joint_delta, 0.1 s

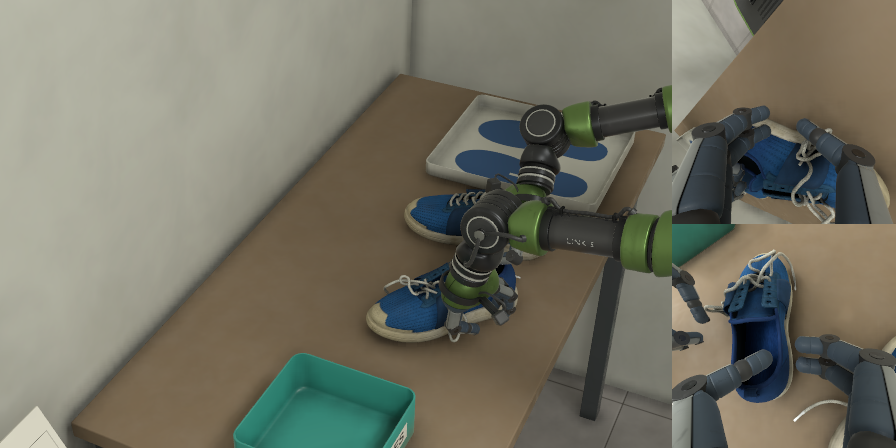R joints -15 2 70 57 -75 24, 478 29 76, 45 48 -75, 74 -67 1, 22, tips 0 -20 129, 12 19 131, -12 19 130. L joints -3 -7 86 -7 -63 -118, 419 149 59, -11 -46 -88, 58 69 -43, 28, tips 0 23 145, 12 -24 147, -12 -21 147. Torso joints 822. Base. Camera 23 1438 1213, 37 -72 -59, -89 -45 -1

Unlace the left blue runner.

R497527431516529459500t500500500i500500500m500500500 L500500500500500500519t500509501i500493500m500491500 B500500500
